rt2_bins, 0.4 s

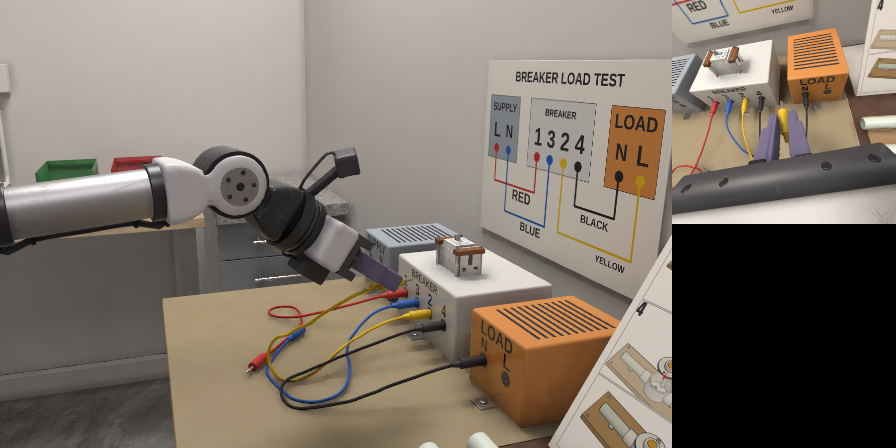R 689 -503 157, 79 -18 -58, -23 -97 -1, 12. Camera 213 -1001 401, 61 75 -25, 78 -63 -1

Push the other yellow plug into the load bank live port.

0 136 75 77 128 129 106 254
